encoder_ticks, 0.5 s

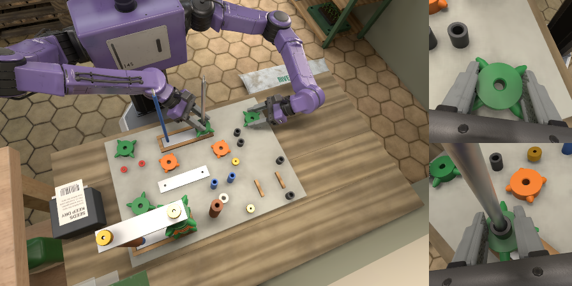R joints 130 19 63 125 46 43 75, 435 99 79, 53 55 -64, 72 -69 0, 33. L joints 74 67 106 86 93 120 -135, 464 285 33, -34 -69 -64, -90 44 0, 52. Torso joints 536. Base. Camera 785 -66 786, -34 22 -91, 42 91 6
3528,2265,2762,3467,2572,2532,2896,33,2893,2810,3259,3022,3103,3417,510,52,536,0,0,2048

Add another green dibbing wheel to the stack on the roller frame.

3638,2344,2788,3519,2755,2514,2782,33,2915,2813,3268,3033,3103,3435,530,42,537,0,0,2048
